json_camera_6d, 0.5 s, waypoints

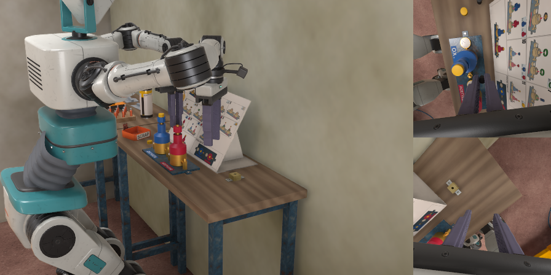R 15 2 1450, 0 95 32, -36 30 -88, 48. L -105 -49 1747, 0 95 32, 86 -17 48, 12. Base. Camera 629, 0 -95 -32
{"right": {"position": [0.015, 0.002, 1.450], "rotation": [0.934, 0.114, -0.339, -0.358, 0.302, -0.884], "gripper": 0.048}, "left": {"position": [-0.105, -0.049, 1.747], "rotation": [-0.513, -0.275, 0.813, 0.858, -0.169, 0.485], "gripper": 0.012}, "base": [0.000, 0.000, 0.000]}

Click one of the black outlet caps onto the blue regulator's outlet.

{"right": {"position": [0.015, 0.002, 1.451], "rotation": [0.934, 0.116, -0.338, -0.357, 0.301, -0.884], "gripper": 0.048}, "left": {"position": [-0.130, 0.005, 1.732], "rotation": [-0.485, -0.278, 0.829, 0.875, -0.161, 0.457], "gripper": 0.000}, "base": [0.000, 0.000, 0.000]}
